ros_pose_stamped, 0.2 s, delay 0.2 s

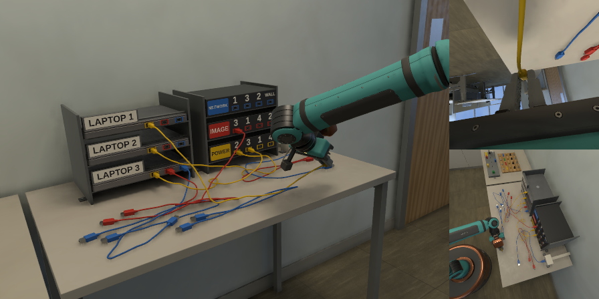R 548 103 86, 21 -73 -65, 96 28 -1, 12. Camera -329 789 471, 88 -37 -30, -40 -92 -5
pose: {position: {x: 0.5481, y: 0.1029, z: 0.0855}, orientation: {x: 0.544, y: 0.727, z: -0.254, w: 0.334}}
gripper: {position: 0.0118}

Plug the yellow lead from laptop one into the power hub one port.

pose: {position: {x: 0.6414, y: 0.1135, z: 0.1174}, orientation: {x: 0.281, y: 0.862, z: -0.132, w: 0.402}}
gripper: {position: 0.0000}
